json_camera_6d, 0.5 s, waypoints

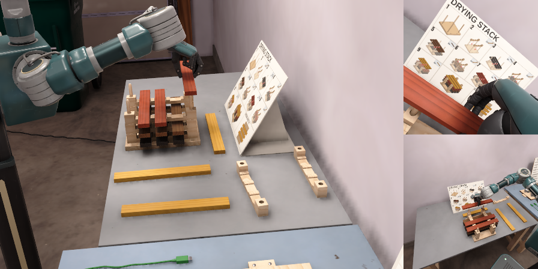R -50 -210 1662, 5 88 47, 100 -8 5, 32, tips 14 24 124, 24 71 125, 6 72 125, -10 43 56, -22 41 51. Base. Camera 796, -5 -89 -46
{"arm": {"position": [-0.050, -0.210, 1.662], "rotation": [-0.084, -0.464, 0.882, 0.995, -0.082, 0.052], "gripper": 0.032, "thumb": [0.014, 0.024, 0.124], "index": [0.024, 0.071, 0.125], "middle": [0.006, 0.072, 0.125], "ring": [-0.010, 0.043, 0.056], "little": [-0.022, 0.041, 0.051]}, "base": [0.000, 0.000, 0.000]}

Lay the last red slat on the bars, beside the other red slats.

{"arm": {"position": [-0.093, -0.151, 1.700], "rotation": [-0.084, -0.460, 0.884, 0.995, -0.087, 0.050], "gripper": 0.017, "thumb": [0.017, 0.053, 0.114], "index": [0.022, 0.056, 0.121], "middle": [0.006, 0.057, 0.120], "ring": [-0.010, 0.043, 0.056], "little": [-0.021, 0.041, 0.051]}, "base": [0.000, 0.000, 0.000]}
